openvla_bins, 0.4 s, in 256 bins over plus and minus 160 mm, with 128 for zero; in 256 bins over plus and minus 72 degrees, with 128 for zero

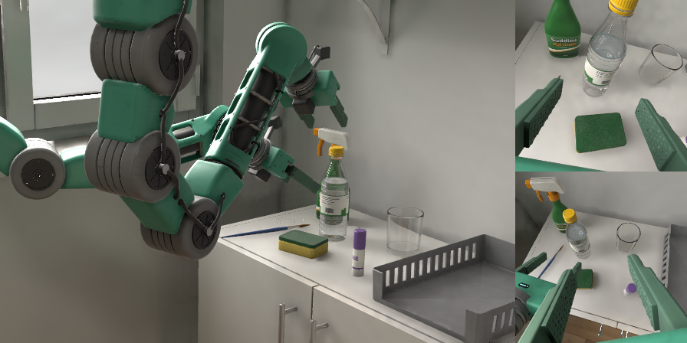R 139 -98 1710, 40 51 76, 89 -1 -46, 60. L 92 23 1875, 64 45 62, 59 22 -77, 88. Base. Camera 666, 2 -96 -26

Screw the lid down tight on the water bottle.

128 128 128 128 128 128 148 127 127 127 128 127 128 217 128 128 128
